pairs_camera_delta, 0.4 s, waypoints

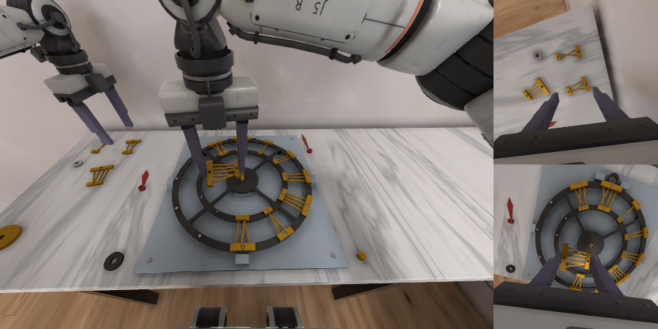R -50 6 341, 0 70 72, 99 -12 11, 67. L -390 -101 499, 1 70 72, 14 -71 69, 82. Base. Head 0 46. Camera 357, 0 -70 -72

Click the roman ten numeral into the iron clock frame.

R: position x=-72 y=+53 z=+4 rotation rx=+0.0 ry=-14.1 rz=-14.5 grip=-10 | L: position x=-90 y=+12 z=+23 rotation rx=-0.2 ry=-3.2 rz=-2.6 | base forward=+0 left=+0 turn_left=+0.0 | head pan=-0.1 tilt=+0.0
